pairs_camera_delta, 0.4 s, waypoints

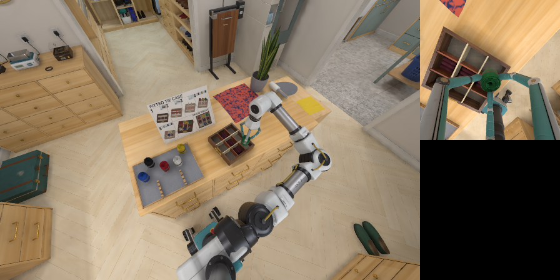R 235 -11 932, 0 52 85, 60 68 -42, 46, tips 0 -29 199, 27 15 199, -25 15 199. Camera 923, 0 -52 -85

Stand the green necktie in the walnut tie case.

position x=+12 y=-3 z=+9 rotation rx=+0.3 ry=+0.3 rz=-0.2 grip=-15 thumb thumb_x=+0 thumb_y=+5 thumb_z=-1 index index_x=-11 index_y=-5 index_z=-2 middle middle_x=+11 middle_y=-5 middle_z=-3
